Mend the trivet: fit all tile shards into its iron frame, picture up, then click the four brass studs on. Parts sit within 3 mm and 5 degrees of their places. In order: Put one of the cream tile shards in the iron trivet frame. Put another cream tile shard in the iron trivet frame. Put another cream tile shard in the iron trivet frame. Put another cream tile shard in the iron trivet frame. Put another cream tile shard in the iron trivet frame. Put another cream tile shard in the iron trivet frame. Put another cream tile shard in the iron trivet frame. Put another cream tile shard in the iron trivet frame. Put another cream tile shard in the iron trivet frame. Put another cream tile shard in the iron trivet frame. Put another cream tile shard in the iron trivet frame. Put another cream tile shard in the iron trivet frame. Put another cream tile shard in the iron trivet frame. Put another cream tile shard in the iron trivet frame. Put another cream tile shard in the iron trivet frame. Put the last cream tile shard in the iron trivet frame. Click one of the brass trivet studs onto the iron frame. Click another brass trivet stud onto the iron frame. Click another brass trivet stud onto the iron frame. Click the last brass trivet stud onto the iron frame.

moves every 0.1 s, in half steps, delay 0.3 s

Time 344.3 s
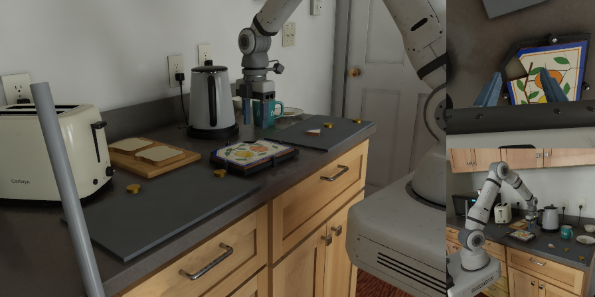C518 R526570511499600499559500419057e572454452

R612514554500540500500
R609524551501538499500
R601530547501534499500
R579526539500526500500
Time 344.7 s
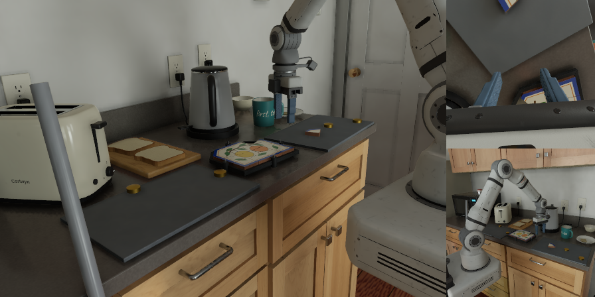C518 R549571522499600499534499406057e582454457

R549520524500518500500
R523510511
hold
R501500501
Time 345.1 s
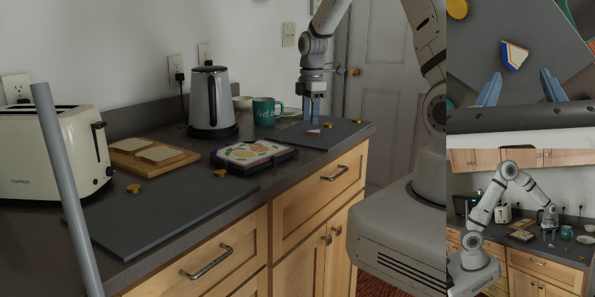C518 R567576531499600499513499401057e588456463

hold
hold
R500510500
R500522500
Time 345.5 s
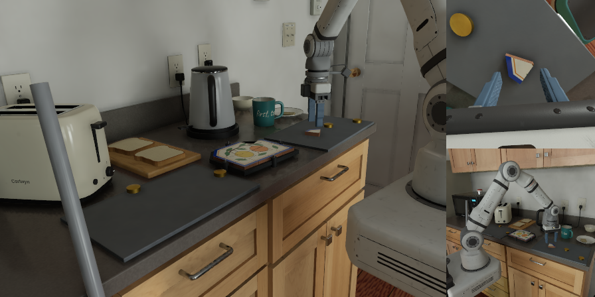C518 R569577532499600500511500401057e588457464

R499528499
R499526499
R501520499
R501512499500500500481
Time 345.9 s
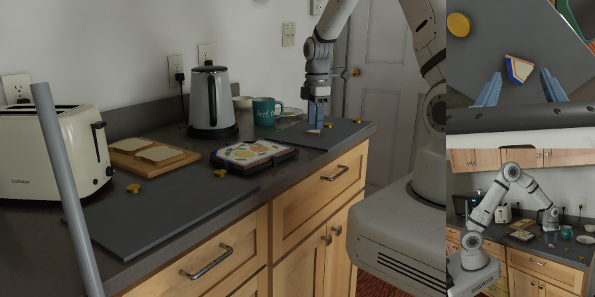C518 R569580532500600499511500401057e588458466

R500504500
hold
hold
R501500501
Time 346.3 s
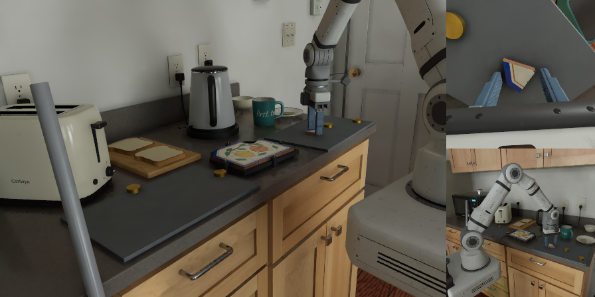C518 R569583531500600499511500401057e587459467

hold
R500498500
R500490500500500500494
R499476499
